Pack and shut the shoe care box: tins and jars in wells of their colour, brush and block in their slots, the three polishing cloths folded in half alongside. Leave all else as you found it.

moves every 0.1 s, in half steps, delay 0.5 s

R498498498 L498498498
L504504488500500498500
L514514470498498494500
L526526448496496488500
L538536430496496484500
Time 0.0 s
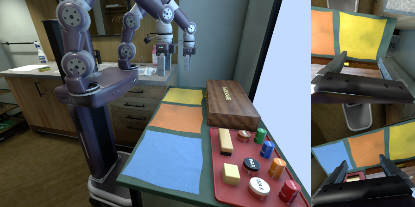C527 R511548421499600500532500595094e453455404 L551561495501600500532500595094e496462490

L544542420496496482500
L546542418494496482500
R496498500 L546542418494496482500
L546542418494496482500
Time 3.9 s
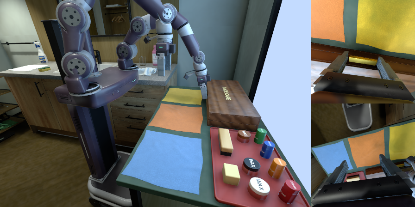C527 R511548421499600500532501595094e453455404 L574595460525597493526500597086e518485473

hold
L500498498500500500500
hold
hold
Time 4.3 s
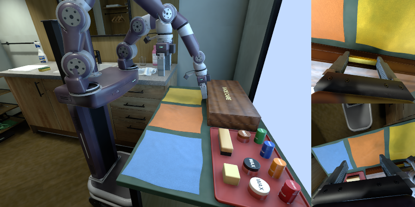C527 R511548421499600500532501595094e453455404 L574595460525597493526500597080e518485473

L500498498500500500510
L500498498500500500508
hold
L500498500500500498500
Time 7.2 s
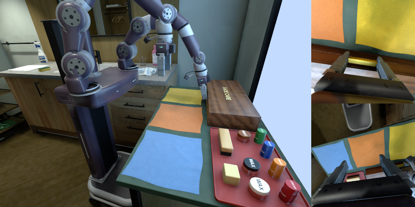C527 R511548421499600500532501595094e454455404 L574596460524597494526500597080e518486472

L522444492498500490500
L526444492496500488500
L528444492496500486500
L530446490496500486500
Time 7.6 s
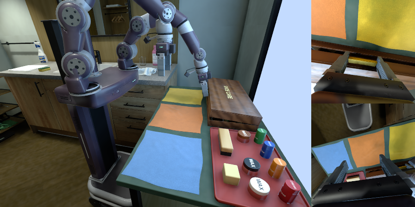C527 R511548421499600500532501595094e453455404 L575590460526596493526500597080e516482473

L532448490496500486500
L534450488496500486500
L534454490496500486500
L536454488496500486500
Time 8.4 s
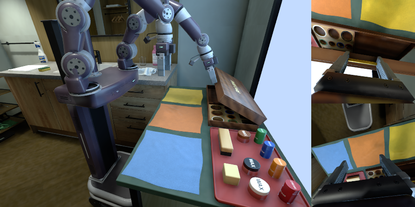C527 R511548421499600500532501595094e454455404 L585569457538592490526500597080e509473474

L508488496498500494500
hold
L498496498
hold
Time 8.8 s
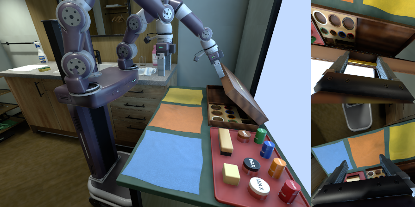C527 R511548421499600500532501595094e454455404 L592560455546588488526500597080e509472474

hold
L508490496500500498500
L520482492498500496500
L530476490498500494500
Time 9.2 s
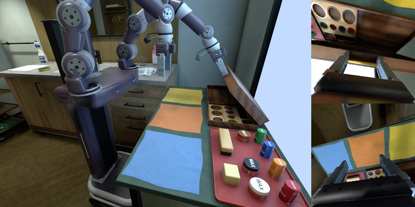C527 R511548421499600500532501595094e453455404 L595558454550586487526500597080e509472474

L534474488498500492500
L540474486496500488500
L546474486496500486500
L548476486496500486500
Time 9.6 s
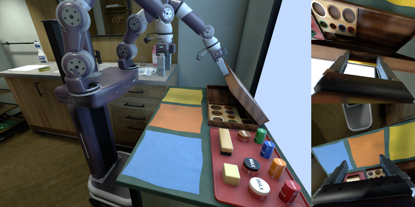C527 R511548421499600500532501595094e453455404 L597557454550586487526500597080e509472474

L548478484496500486500
L552484484496500484500
L554488484496500484500
L554494484496500484500
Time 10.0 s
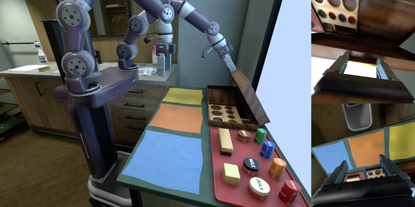C527 R511548421499600500532501595094e453455404 L605552452555582485526500597080e511474474

L556500484496500484500
L558506484496500482500
L554512484496500484500
L550516484496500484500
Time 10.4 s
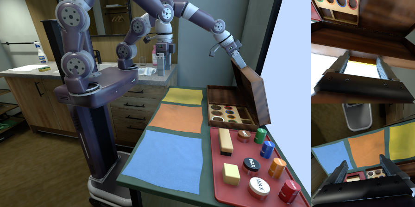C527 R510548421499600500532500595094e453455404 L614547449561578483526500596080e516478473

L544520486496500486500
L534522490498500492500
L526524492498500494500
L516524494
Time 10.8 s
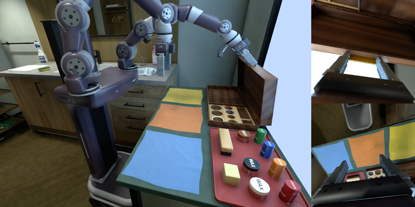C527 R510548421499600500532500595094e454455404 L626544446569570481526500597080e521485471

L508524496500500500500
hold
hold
hold
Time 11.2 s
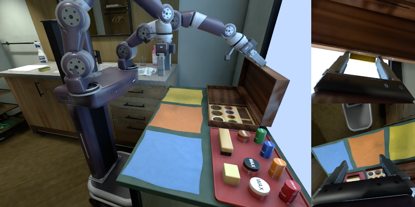C527 R510548421499600500532500595094e454455404 L635543443576562480526500597080e525492470

L500510498
L498498498502500504514
L498494498
L498492498
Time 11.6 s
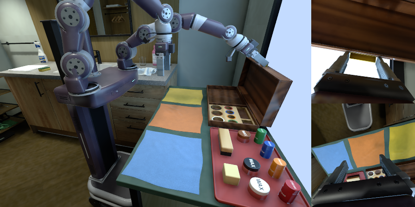C527 R510548421499600500532500595094e454455404 L637543443578560479526500597080e527495470

hold
L492494500
L492494500
L492492500
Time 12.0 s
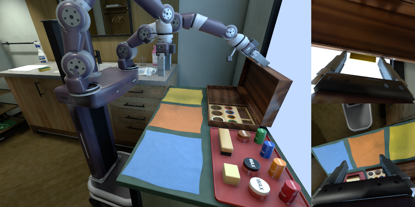C527 R511548421499600500532501595094e453455404 L637543443577561480526499597094e526495470

L482488504
L468484508
L452474514500500502500
L438472518500498504500
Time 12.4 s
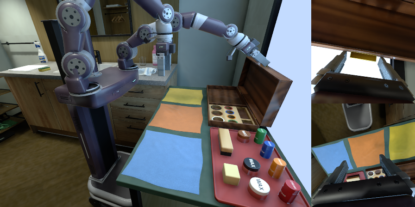C527 R511548421499600500532501595094e453455404 L637543443577561480526499597094e526494470

L424480530500496510500
L412496542502494518500
L406508552504492526500
L404516558504490530500
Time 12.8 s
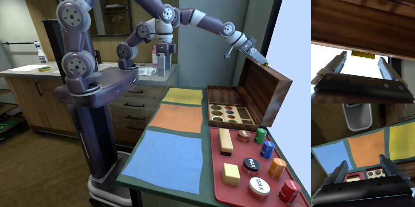C527 R511548421499600500532501595094e453455404 L632540444577561480526499597094e523489470

L402520560504490530500
L402520560504490530500
L400520560504490532500
L398520560504490532500
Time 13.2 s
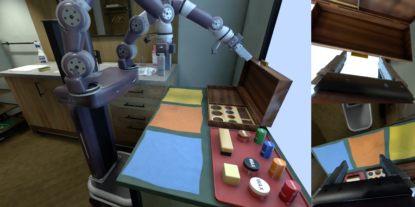C527 R511548421499600500532501595094e453455404 L616537451572567482523501597094e512475474

L398518560504490532500
L400518560504488530500
L400518560506488530500
L400518558506490532500
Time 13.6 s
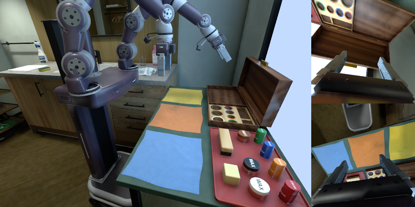C527 R511548421499600500532501595094e453455404 L596542464558581489515503599094e502466479

L398516560504490532500
L402516558504490530500
L418512546504492526500
L438508534504494520500
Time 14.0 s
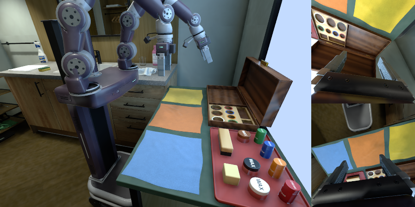C527 R511548421499600500532500595094e453455404 L575546477540591494507503600094e492460483

L466504518502496512500
hold
hold
L498498500
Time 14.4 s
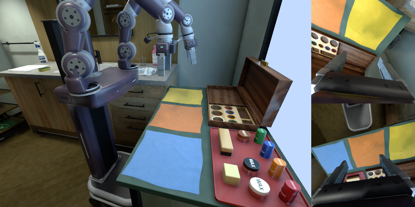C527 R511548421499600500532500595094e454455404 L555550489521598499500501600094e485457486

R500500496 L496498498
R514508486500500498500 L486496492500502500500
R530518470498498494493 L474494486500506502500
R548530454498498492500 L462494478502508504500
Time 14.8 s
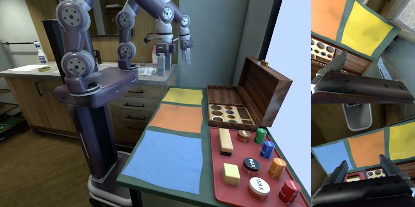C527 R511548421499600500532501595094e454455404 L549551492514599500498500600094e483456488

R562536444498498490492 L454494470502510506500
R568540438498498490500 L450492468500512508500
R570540436496496490496 L448492468500512508500
R570540436496496488500 L448492468500510508500
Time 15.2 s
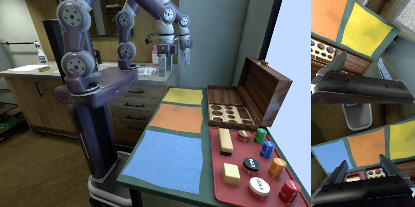C527 R513549419500600500532500595094e455456404 L547551491514599500499500600094e482456487

R568538438496498488495 L448492468500510508500
R568538436496498488500 L448492468500512508500
R570538438496498488496e526524486 L448492470500512506500e474486496
R570540438496496488500 L448492470500512508500e476484498
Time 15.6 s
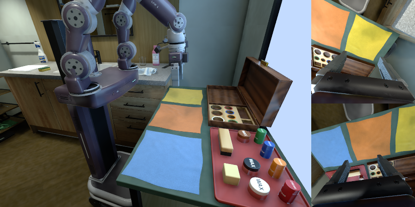C527 R526557407505600499530500595077e464460401 L538549485510600500507499600094e476454486

R568540440496496490497 L450492470500512508500
R556532450496498490500 L460494474500508506500
R540522462 L470494482500506504500
R520510480498500494500 L482496492
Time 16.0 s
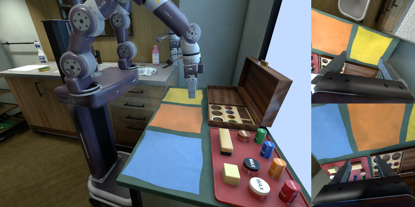C527 R541566394512599497528500596068e476468397 L528548478505600500515499599094e469452484

hold
hold
L498498500
hold
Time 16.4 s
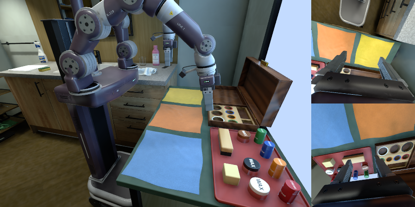C527 R554574383518598495526500597065e485477391 L519547473501600501522499598094e463450484

hold
R496496500
hold
hold
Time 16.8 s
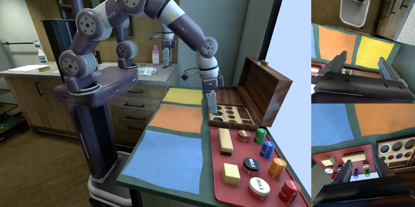C527 R556574381520598495526500597065e487479390 L517547472500600501523499597094e462450484

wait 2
R496498496 B500500502
R492498488500502500500 B500500505
R488498482500504500500 B500500509
R486498476500506500500 B500500513
R482498472500506500500 B500500517
R481498466500508500500 B500500519
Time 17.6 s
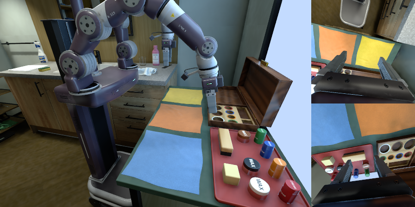C527 R556574381520598495526500597065e487479390 L518547472500600500523500597094e462450484

R479498463500508500500 B500500520
R478498461500508500500 B500500521
R478498462500508500500 B500500522
R479498464500508500500 B500500521
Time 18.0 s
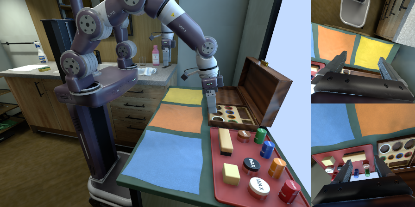C527 R556574381520598495526500596065e487478390 L517547474500600500520500598094e461450485

R479498466500508500500 B500500521
R482498468498508500500 B500500518
R483500474498506500500 B500500515
R487498478500504500500 B500500512
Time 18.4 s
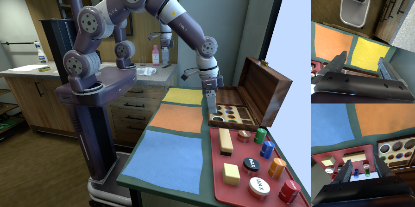C527 R556574381520598495526499597065e488476390 L515547479500600500515500599094e459450487

R492498485500504500500 B500500509
R495498491 B500500505
R495498495
R494498497 B500500501
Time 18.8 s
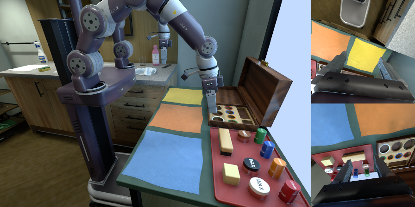C527 R556574381520598495526500597065e489475390 L513547485500600500509500600094e456450489

R495498495500502500500 B500500503
R495498493 B500500505
R494498489500502500500 B500500506
R490498486500502500500 B500500507
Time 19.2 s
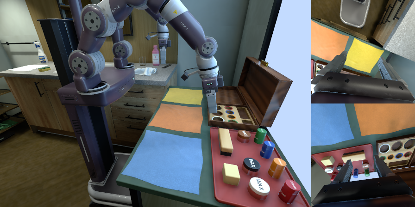C527 R556574381521598495526500597065e490474390 L512547487500600500506500600094e455450490

R489498484500504500500 B500500509
R489498482500504500500 B500500510
R488498479500506500500 B500500511
R486498477500506500500 B500500513
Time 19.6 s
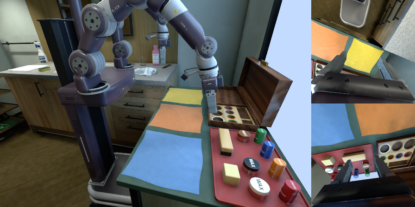C527 R556574381521598495526500597065e490474390 L511547488500600501505499600094e455450490

R485498476500506500500 B500500514
R485498474500506500500 B500500515
R484498472500506500500 B500500516
R483498471500506500500 B500500516
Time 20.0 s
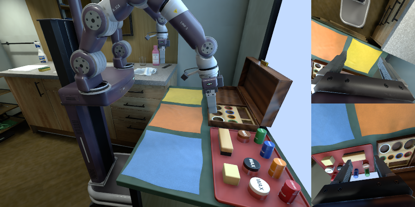C527 R556574381521598495526500597065e491473390 L510547490500600501503499600094e454450491

R483498471498506499500 B500500517
R482500468498508499500 B500500517
R480500467499508502500 B500500518
R480498469499506502500 B500500518
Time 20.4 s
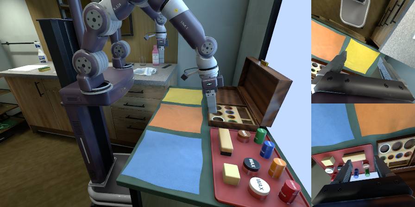C527 R556574381521598495526499597065e492472391 L508547493500600500498500600094e452450492

R483498469500506500500 B500500518
R483498469500508500500 B500500518
R481498468500508500500 B500500518
R482498468500508500500 B500500517
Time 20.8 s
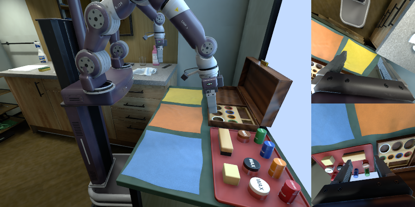C527 R556574381521598495526500597065e492471391 L506547497500600500494500600094e449450493

R483498470500506500500 B500500517
R483498472498506499500 B500500517
R483498474498506499500 B500500516
R483498473500506500500 B500500514
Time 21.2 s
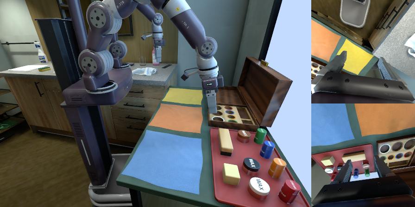C527 R556574381520598495526499597065e494470391 L503547501500600500488500599094e447450494

R485498474500506500500 B500500513
R487498479500506500500 B500500512
R487498481 B500500512
R488498483499504502500 B500500510
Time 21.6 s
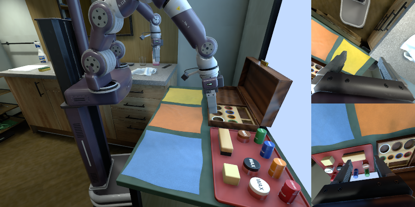C527 R556574381521598495526499597065e495469392 L500547505500600500483499599094e444450495

R490498484 B500500509
R493498488500504500500 B500500507
R494498490 B500500506
R495498493 B500500504
